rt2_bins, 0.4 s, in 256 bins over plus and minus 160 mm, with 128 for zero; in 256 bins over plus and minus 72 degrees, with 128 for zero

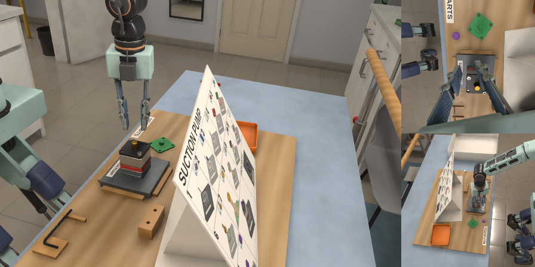R 453 51 143, 0 1 -100, 96 29 0, 32. Base. Camera 778 -587 569, -20 82 -54, 96 27 6

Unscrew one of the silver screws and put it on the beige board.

0 147 96 134 128 128 45 196 128 128 128
